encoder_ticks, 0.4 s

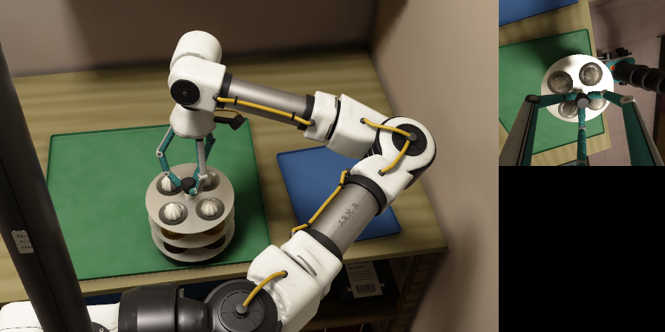R joints 98 50 -77 125 110 -97 -62, 459 -131 186, -13 11 -98, -76 63 17, 25, tips 0 -18 199, 16 9 199, -17 9 199. Torso joints 293. Base. Camera -328 -182 1164, 64 -6 -76, -8 -100 1
3168,2613,1176,3466,3300,940,1338,25,0,-18,199,16,9,199,-17,9,199,293,0,0,2048

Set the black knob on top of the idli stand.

3166,2612,1175,3467,3298,941,1338,28,0,-20,199,18,9,199,-18,11,199,293,0,0,2048
